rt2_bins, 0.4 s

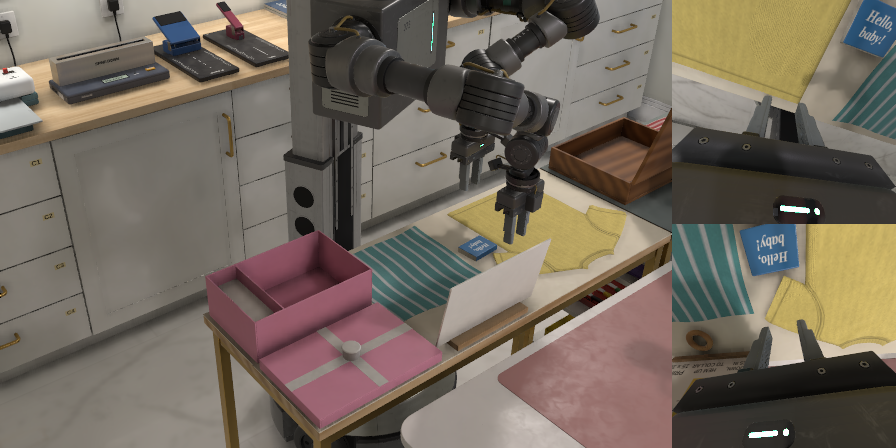R 452 -150 91, 0 0 -100, 27 96 0, 36. L 280 15 92, 0 0 -100, -27 -96 0, 34. Base. Camera 859 -1616 1053, -43 73 -54, 87 50 -1

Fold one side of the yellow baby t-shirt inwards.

0 129 129 105 129 129 104 172 119 119 104 128 129 104 176 128 128 128
